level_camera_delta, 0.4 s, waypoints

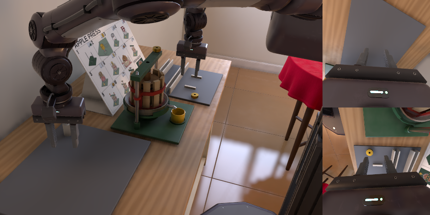R 138 535 1077, 0 100 0, -97 0 23, 42. L -217 499 589, 0 100 0, -100 0 -2, 42. Base. Camera 663, 3 55 84, 100 -5 0

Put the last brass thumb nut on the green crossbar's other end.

R532583507500466500500 L500500500 B500500500
